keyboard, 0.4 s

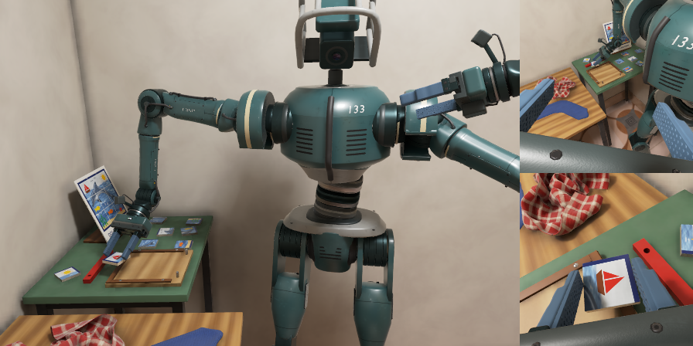R -433 538 1075, -30 57 -76, -93 0 36, 55. L 297 96 783, -82 32 46, 56 32 77, 110. Base. Camera 1425, -1 27 96, 100 3 0

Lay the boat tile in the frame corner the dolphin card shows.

R> d29 f16 s22 q17 x9
